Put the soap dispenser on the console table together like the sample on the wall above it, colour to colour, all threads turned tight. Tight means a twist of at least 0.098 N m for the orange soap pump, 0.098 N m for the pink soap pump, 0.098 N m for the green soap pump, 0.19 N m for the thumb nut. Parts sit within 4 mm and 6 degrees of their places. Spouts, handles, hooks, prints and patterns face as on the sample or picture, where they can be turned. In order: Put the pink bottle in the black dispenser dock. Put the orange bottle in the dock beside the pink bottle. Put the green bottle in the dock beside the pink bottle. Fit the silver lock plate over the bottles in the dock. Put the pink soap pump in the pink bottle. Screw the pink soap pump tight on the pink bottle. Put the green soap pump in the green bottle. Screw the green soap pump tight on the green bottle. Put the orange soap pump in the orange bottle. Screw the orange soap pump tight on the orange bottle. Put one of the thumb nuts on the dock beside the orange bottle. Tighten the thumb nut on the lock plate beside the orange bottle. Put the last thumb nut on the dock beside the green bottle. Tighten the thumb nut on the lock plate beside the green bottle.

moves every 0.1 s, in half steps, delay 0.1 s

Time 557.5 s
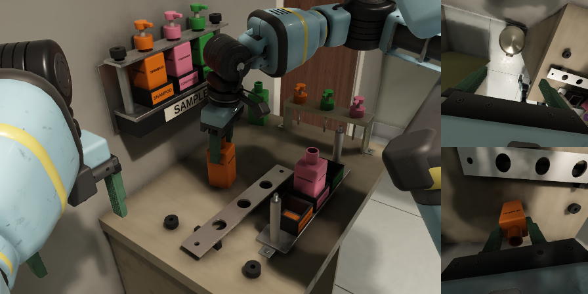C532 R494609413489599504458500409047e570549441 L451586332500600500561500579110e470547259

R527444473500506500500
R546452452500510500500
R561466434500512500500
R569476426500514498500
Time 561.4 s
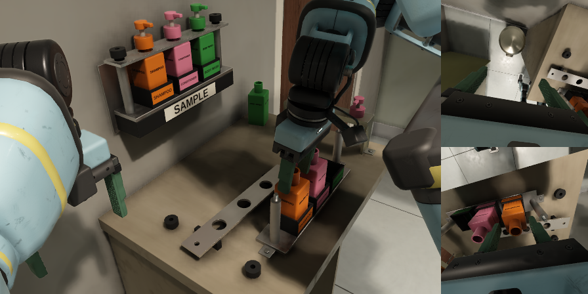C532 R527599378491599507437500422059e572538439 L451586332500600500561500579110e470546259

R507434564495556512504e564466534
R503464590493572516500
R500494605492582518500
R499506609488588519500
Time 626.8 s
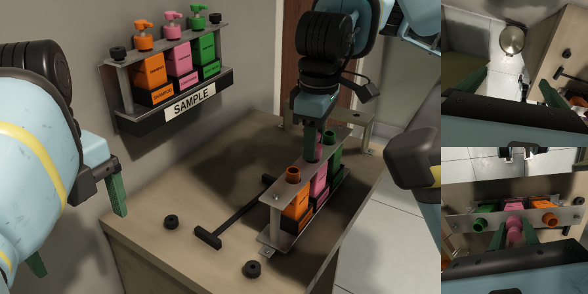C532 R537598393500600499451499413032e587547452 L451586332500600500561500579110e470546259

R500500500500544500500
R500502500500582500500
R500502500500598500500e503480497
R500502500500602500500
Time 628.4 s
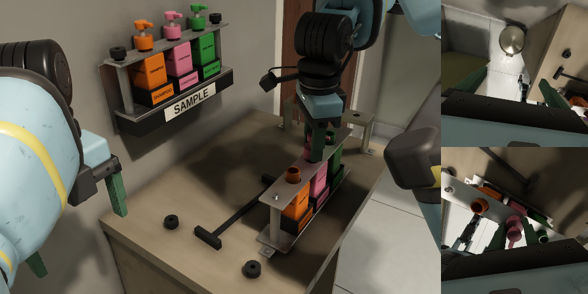C532 R538598393501600499502501600032e589534449 L451586332500600500561500579110e470546259

R500502500502602501500
R500502500502602501500
R498502500500602500500e504476491
R498502500500604500500
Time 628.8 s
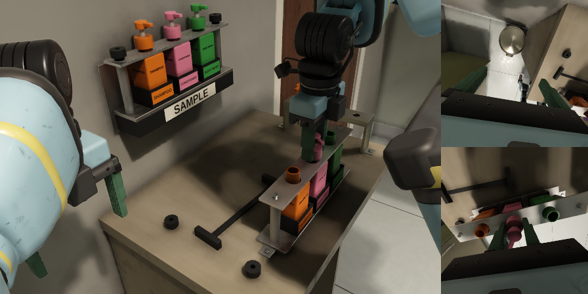C532 R538598392501600500571500570032e589529447 L451586332500600500561500579110e470546259

R498502500500602500500
R498502500500594500500
R499502502500560500500
R500502502500522500500
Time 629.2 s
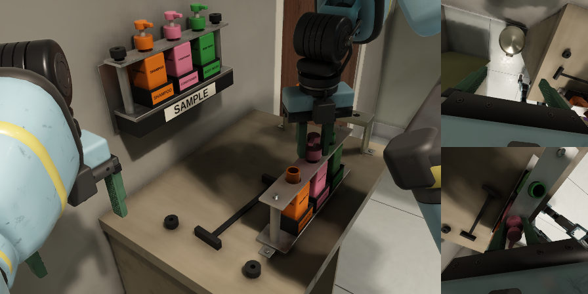C532 R537598392501600499600499502032e590524445 L451586332500600500561500579110e470546259

hold
hold
R500502500502498501531
hold
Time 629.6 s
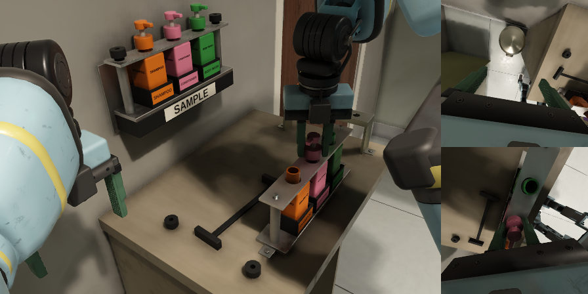C532 R537598393501600499600499492032e590524445 L451586332500600500561500579110e470546259

R500500500500500500500
hold
R500500500500492500500e501494498
R500500500500454500500
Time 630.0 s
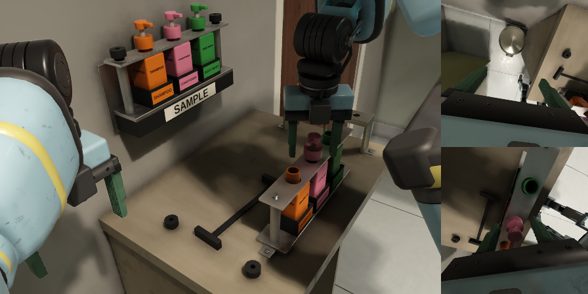C532 R537598393501600499600499492063e590524445 L451586332500600500561500579110e470546259

R500500500500414500500
R500500500500398500500
R500500500500394500500
R500500500500394500500e498522511
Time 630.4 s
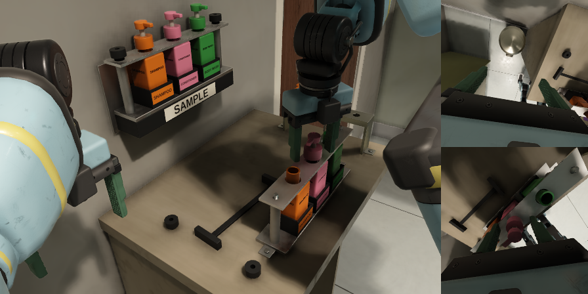C532 R537598393501600499590500544063e590527446 L451586332500600500561500579110e470546259

R500500500500394500500
R500500500500394500500
R500500500500394500500e497518507
R500500500500394500500
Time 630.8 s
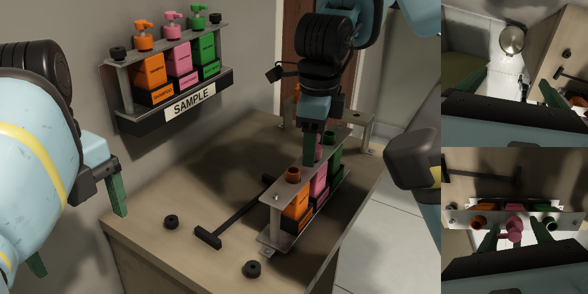C532 R537598393501600500531500595063e589533449 L451586332500600500561500579110e470546259

R500500500500394500500
R500500500500394500500
R500500500500392500500e497518505
R500502500500394500500
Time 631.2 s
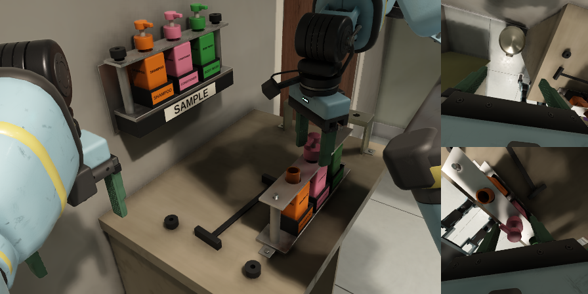C532 R537598393500600500452500588063e588538450 L451586332500600500561500579110e470546259

R500500500498394500500
R500500500500394500500e499518506
R498500500500394500500
R500500500500394500500
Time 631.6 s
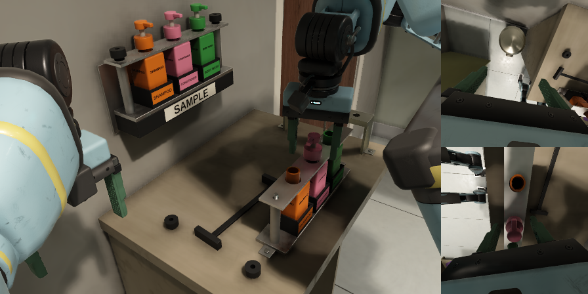C532 R537598393500600499404500527063e588542451 L451586332500600500561500579110e470546259

R500500500500394500500e499512502
R500500500500394500500
R500500500500394500500
R500500500500392500500
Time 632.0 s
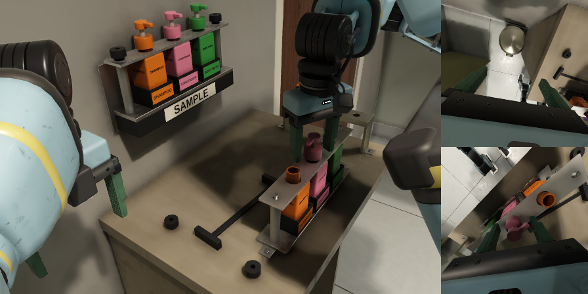C532 R537598393500600499414500449063e587545452 L451586332500600499561500579110e470546259

R500500500500392500500e496514501
R500502498500394500500
R500500498500394500487
R500500500500394500500e499512502
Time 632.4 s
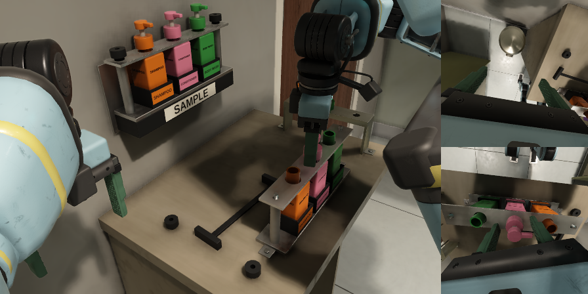C532 R537598393501600499477499403063e586549452 L451586332500600500561500579110e470546259

R498500500500400502500
R500500500500438500500
R500500500500478500500
R500500500
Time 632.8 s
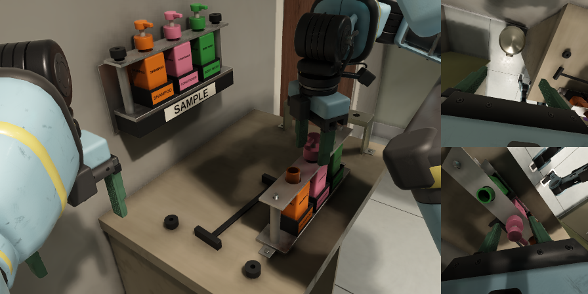C532 R537598393501600499542499409052e585552452 L451586332500600500561500579110e470546259

R500500500500500500478
hold
hold
hold
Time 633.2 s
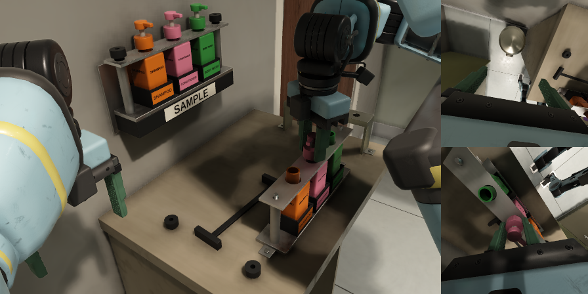C532 R537598393501600499544499410033e585552452 L451586332500600500561500579110e470546259

hold
R500500500500500500494
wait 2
R500500500500544500500
R500500500500586500500e502486500
R500500500500602500500
R500500500500602500500e504484499
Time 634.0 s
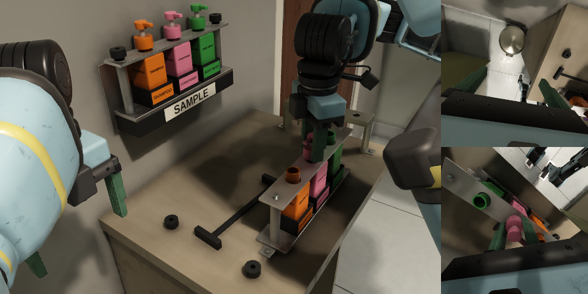C532 R537598393501600499513499401032e586551452 L451586332500600500561500579110e470546259

R500500500500604500500
R500500500500604500500e504484499
R500500500500602500500
R500502500500602500500e504484499
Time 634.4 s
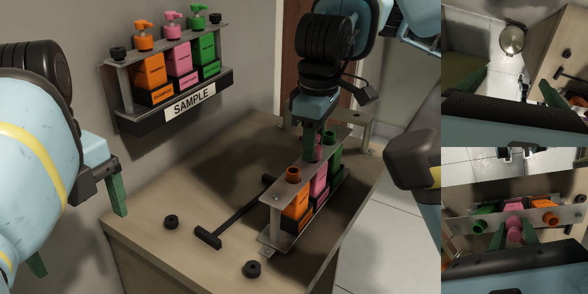C532 R537598393500600500440500420032e586547452 L451586332500600500561500579110e470546259

R500502500498604500500
R500502500498602500500e506484499
R500502500500602500500
R500502500500602500500
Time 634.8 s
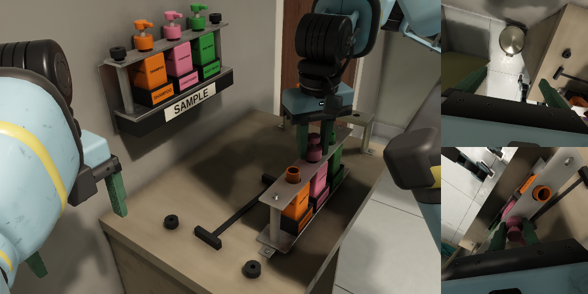C532 R538598393501600499401500485032e587544451 L451586332500600499561500579110e470546259

R500502500498602500500e505480497
R500502500498604500500
R498502499500604500500
R498502499500602500500
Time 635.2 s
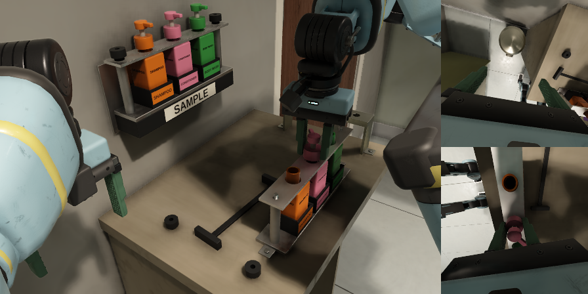C532 R538598393501600499419501559032e588539451 L451586332500600500561500579110e470546259

R498502500500602502500e505478495
R498502500500604502500
R498502500500602502500
R498502500500602500500
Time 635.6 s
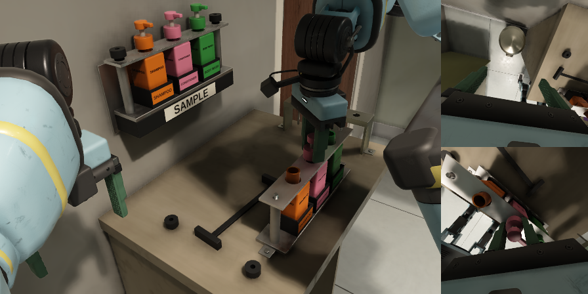C532 R538598393501600499483501599032e588535450 L451586332500600500561500579110e470546259

R498502500500602500500e504476493
R498502500500604502500
R498502500502602501500
R498502500500596500500
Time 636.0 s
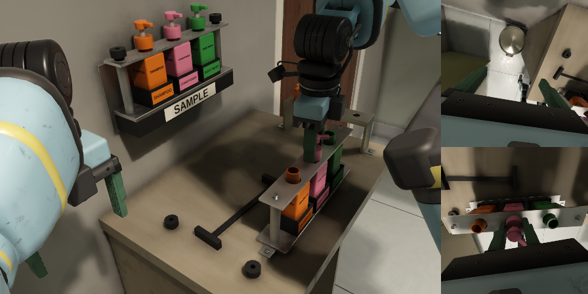C532 R538599393501600499557500582032e589531448 L451586332500600500561500579110e470546259

R499502502500560500500
hold
hold
hold
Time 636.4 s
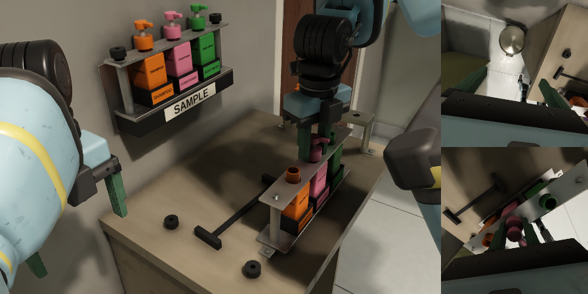C532 R538599392501600499587500549032e589529447 L451586332500600500561500579110e470546259

R499502502502512501500e501490496
R499502502502522501500
R499502502500526500500
R499502502500524500500
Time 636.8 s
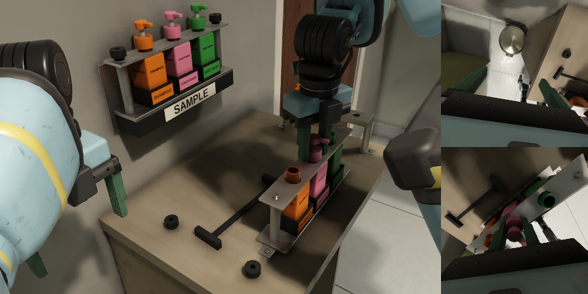C532 R538599392501600499591500541032e590528447 L451586332500600500561500579110e470546259

R499502502502514500500
hold
R499502502500504502500
hold
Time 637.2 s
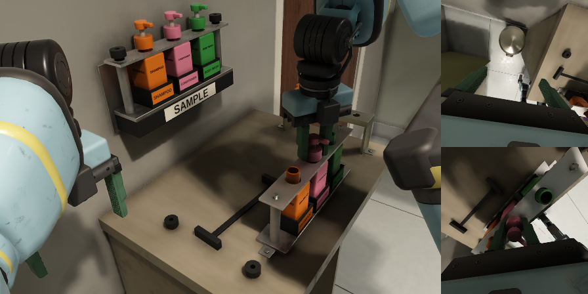C532 R538599392501600499595499532032e589527446 L451586332500600500561500579110e470546259

hold
R500500500500500500500
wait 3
R500500500500500500513
hold
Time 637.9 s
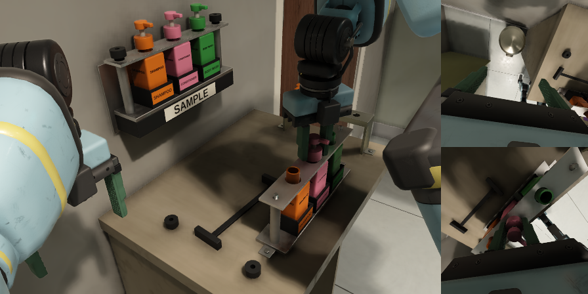C532 R538599392501600499595500532032e590527446 L451586332500600500561500579110e470546259

hold
hold
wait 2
R499488502500502500500
R499472502
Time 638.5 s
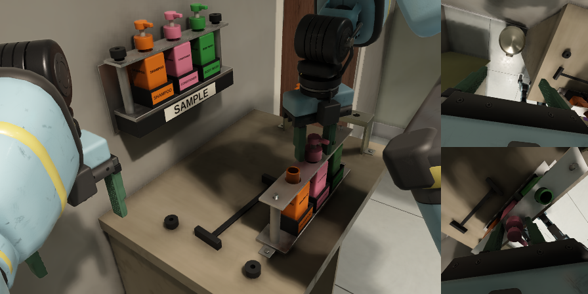C532 R538598392501600499595499532045e590527446 L451586332500600500561500579110e470546259

R500446502
R504430509500494500500e518494506
R513436538500466500500e535516525
R525460572500438500504e556530538
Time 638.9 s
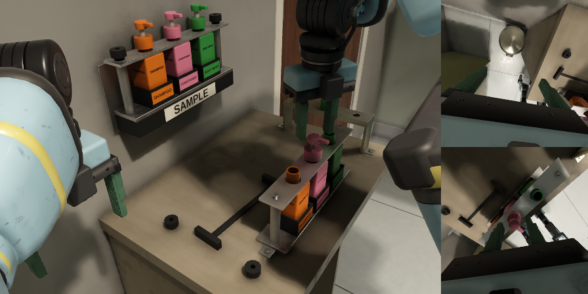C532 R538586394500600499593500536045e593525447 L451586332500600500561500579110e470546259

R532484593500422500500e572538545
R536504600500414500500e576548544
R536512598500412500500e574548536
R535512597502414500500e571552531
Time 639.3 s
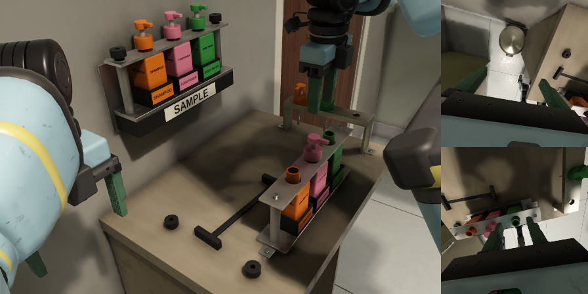C532 R545584415500600499557501582049e607533456 L451586332500600500561500579110e470546259

R533512595502416500500
R532512593500418500500
R532512591500418500500
R532512591502418500500
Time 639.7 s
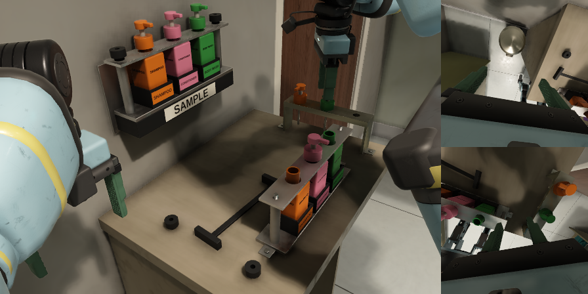C532 R553586435500600499498501600049e622543461 L451586332500600500561500579110e470546259

R530512583502426500500
R525512570500436500500
R518516551500454500500e529510499
R508522527500476502500
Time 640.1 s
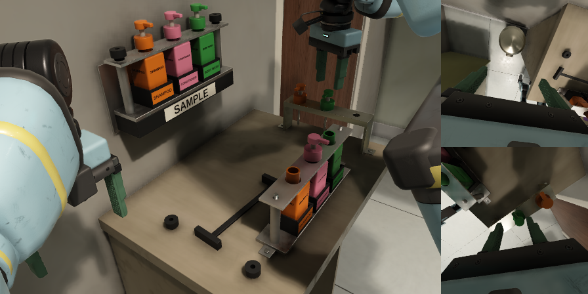C532 R559589452500600499449501586049e633550462 L451586332500600500561500579110e470546259

R502518510502490501500
R500510502502496500500
R500502500
hold
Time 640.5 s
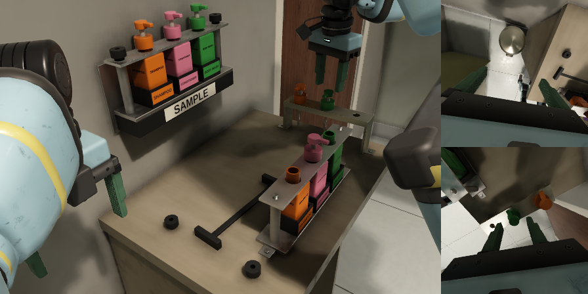C532 R560592454500600500442500582049e635551462 L451586332500600500561500579110e470546259

hold
R500508500
R500518500
R500530500
R502536500498500500500
R500540498
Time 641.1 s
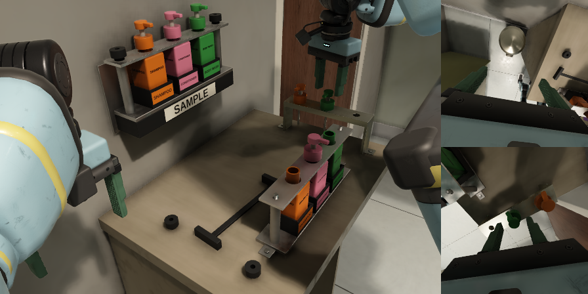C532 R560596454500600499442500582049e635552462 L451586332500600500561500579110e470546259

R500538500
R500530500
R500520500
R500510500
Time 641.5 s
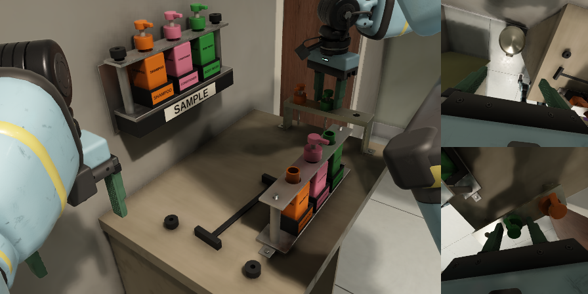C532 R560604454500600499442501582049e636555462 L451586332500600500561500579110e470546259

R500504500
hold
R500500500500500498479
hold
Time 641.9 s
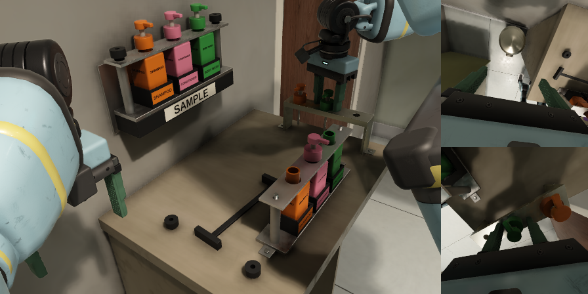C532 R560605454500600499442501582049e636556462 L451586332500600500561500579110e470546259

hold
hold
hold
R500500500500500502495
hold
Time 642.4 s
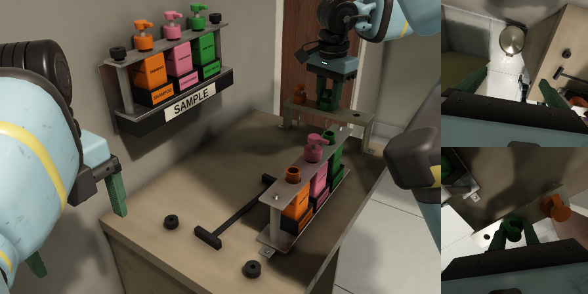C532 R560605454501600498442502582032e636556462 L451586332500600500561500579110e470546259

R500500500
hold
R500498500
R500488500
R500472500
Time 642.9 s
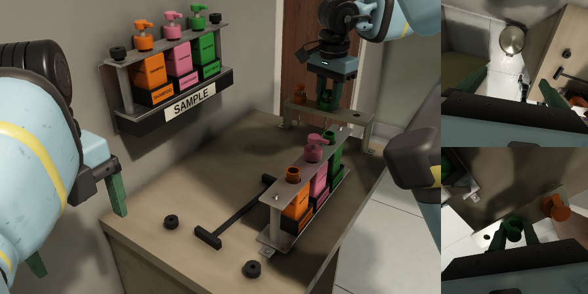C532 R560605454500600499442501582032e636556462 L451586332500600500561500579110e470546259

R500448500
R500424498e493470497
R497410486e487462497
R493412471e479464497
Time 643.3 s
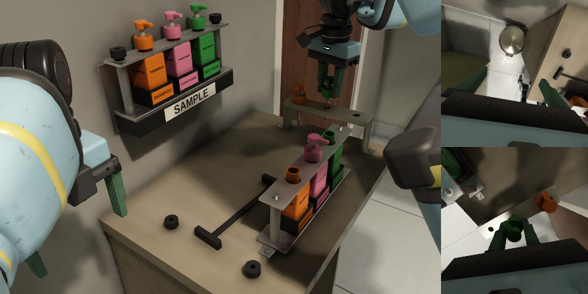C532 R560594454500600498442501582032e635552462 L451586332500600500561500579110e470546259

R486436442500498498500e469468497
R481464412500496498500e456470496
R478476398500496500500e452472495
R476478397e447468492
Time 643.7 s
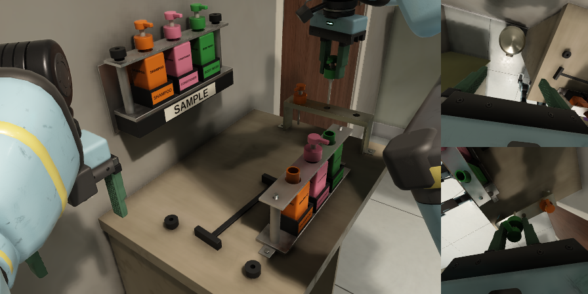C532 R557580442500600499441501581032e629545461 L451586332500600499561500579110e470546259

R476478397498496500500
R476478399
R478482407498496500500
R483488420
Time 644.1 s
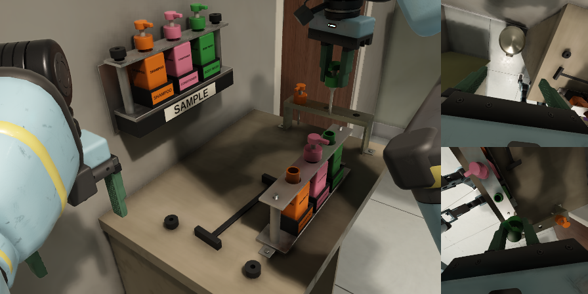C532 R552575419500600499439501579032e615537459 L451586332500600499561500579110e470546259

R490504449
R494516477
R499514494
hold
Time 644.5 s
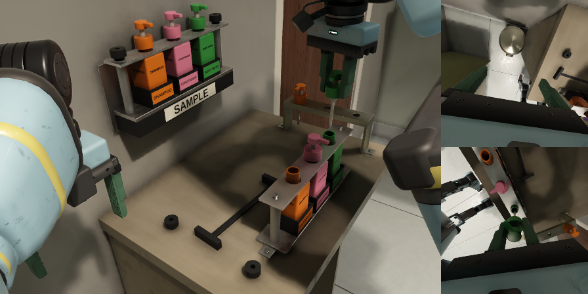C532 R549575407500600498438501579032e607535456 L451586332500600500561500579110e470546259

hold
hold
R499508502502498500500
R499518502
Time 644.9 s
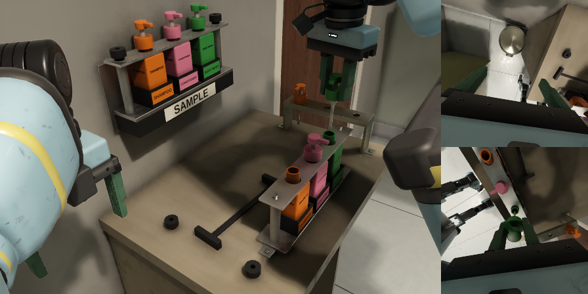C532 R549576407500600498438501579032e607535456 L451586332500600500561500579110e470546259

R500532500e500508502
R500542500e503510503
R500546500e501516506
R500544500e499520506
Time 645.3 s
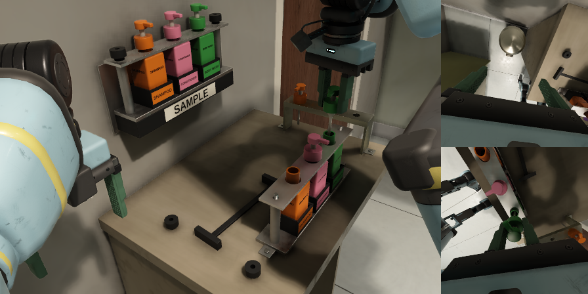C532 R549583407500600499438501578032e607537457 L451586332500600500561500579110e470546259

R500534500e499516504
R500522500e499514504
R500510500
hold
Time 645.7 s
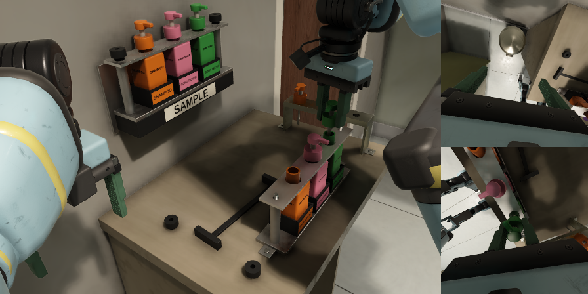C532 R549590407500600499438501578032e606541458 L451586332500600500561500579110e470546259

hold
hold
R500508500
R500518500
R500522500
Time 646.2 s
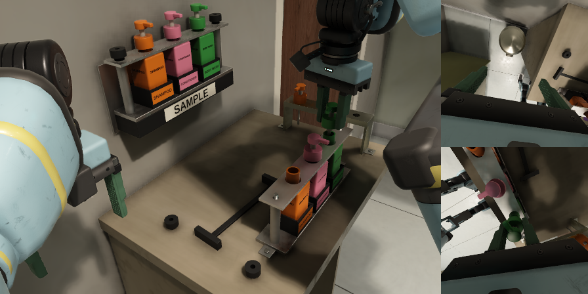C532 R549591407500600499438501578032e606541458 L451586332500600500561500579110e470546259

R500522500
R500520500
R500518500
R500516500
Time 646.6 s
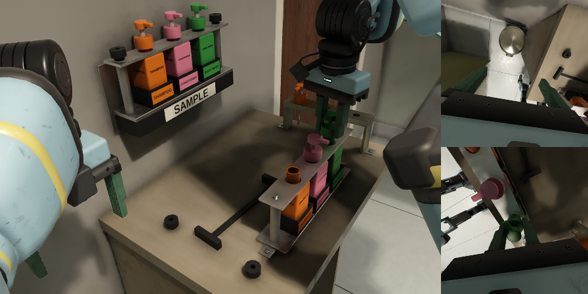C532 R549596407500600499438501578032e606544459 L451586332500600500561500579110e470546259

R500512502
R500506500498498500500
R500504500500496500500
R500504500500488500500
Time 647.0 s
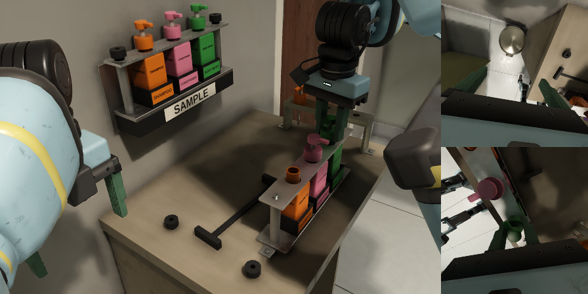C532 R549597407500600498437501578032e606545459 L451586332500600500561500579110e470546259

R500504500500484500500
R500504500500488500500
hold
hold
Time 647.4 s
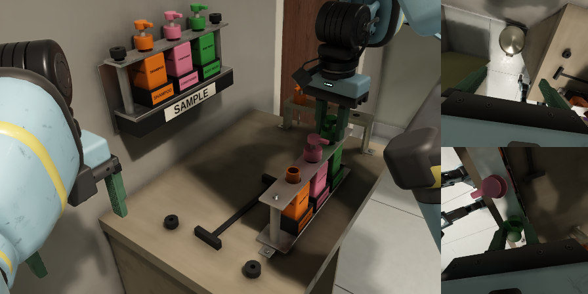C532 R549597407500600498431501572032e606546459 L451586332500600500561500579110e470546259

R500504500500540500500e501490498
R500504500500584500500
R500504500500600500500
R498504500500602498500e501486498
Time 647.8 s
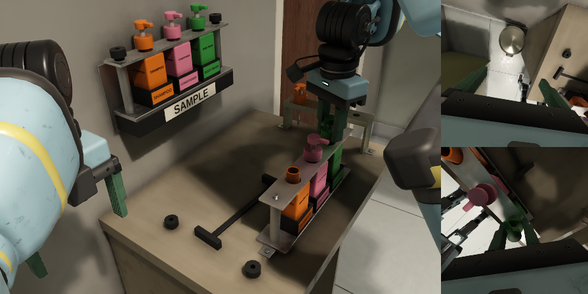C532 R549597407500600499464501593032e607544459 L451586332500600500561500579110e470546259

R498504500500602498500
R500504500500602498500
R500504500500602500500e501486496
R500502500500602500500
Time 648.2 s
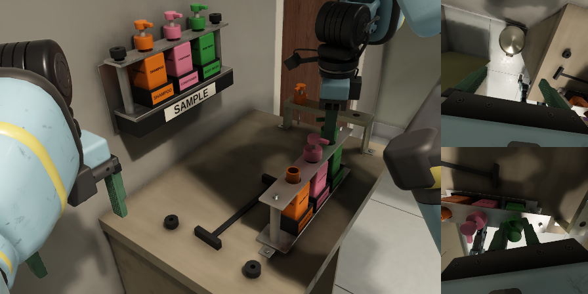C532 R549598407500600499539501592032e607542458 L451586332500600500561500579110e470546259

R500502500500602498500
R500502500498596499500e501484494
R500502500498560499500
R500502500500520500531
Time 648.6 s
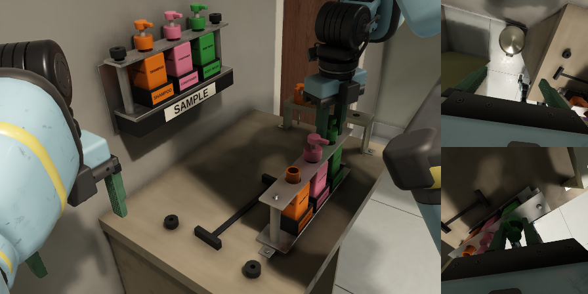C532 R549598407500600499589501545032e607538457 L451586332500600500561500579110e470546259

hold
hold
hold
hold
